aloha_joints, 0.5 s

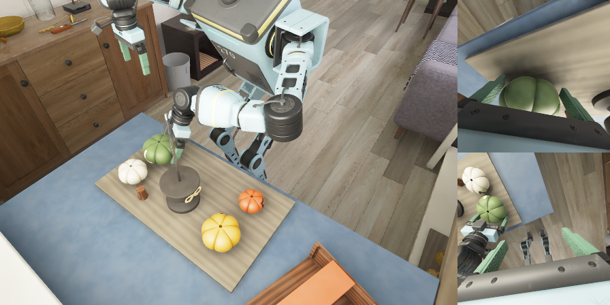R joints 149 22 -94 93 -65 95 -109, 491 -73 268, 0 0 -100, 0 -100 0, 110. L joints 118 38 -98 116 -119 70 -119, 527 113 36, 38 -14 -91, 38 93 1, 110. Torso joints 325. Base. Camera 851 772 759, -46 -51 -73, -74 67 -1
[2.063, 0.668, -1.705, 2.022, -2.082, 1.222, -2.071, 1.00, 2.599, 0.393, -1.639, 1.624, -1.142, 1.657, -1.906, 1.00, 0.325, 0.000, 0.000, 0.000]

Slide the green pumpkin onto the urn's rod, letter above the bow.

[2.062, 0.670, -1.705, 2.025, -2.083, 1.223, -2.069, 0.89, 2.599, 0.393, -1.638, 1.625, -1.141, 1.657, -1.905, 1.00, 0.325, 0.000, 0.000, 0.000]
